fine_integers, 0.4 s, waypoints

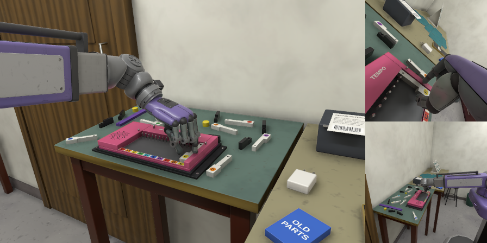R 571 -183 905, -6 -19 -98, -10 -98 19, 10, tips 15 25 122, 17 66 122, 6 34 78, -8 30 70, -18 31 63. Base. Camera 31 -453 1214, 83 42 -37, 43 -90 -7
57148,-18303,90458,29452,-1503,-716,996,1450,2490,12215,1660,6605,12230,635,3368,7767,-805,2953,6978,-1758,3083,6255,0,0,0

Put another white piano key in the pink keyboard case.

57172,-18537,90597,29533,-1504,-717,1245,1522,2564,12200,1543,7078,12330,634,3665,8663,-905,3153,7778,-1758,3283,7055,2,1,0
